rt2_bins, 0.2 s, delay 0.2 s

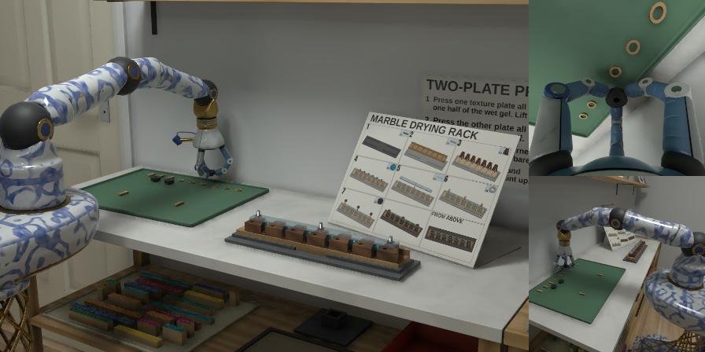R 722 29 32, 7 1 -100, 99 11 7, 25, tips 0 -21 131, 18 10 131, -18 10 131. Base. Camera -944 -1295 597, 80 54 -26, 56 -83 -1

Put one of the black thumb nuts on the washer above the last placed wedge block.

0 102 95 133 125 129 170 235 128 128 128 128 128 128 128 128 128 128 128 128
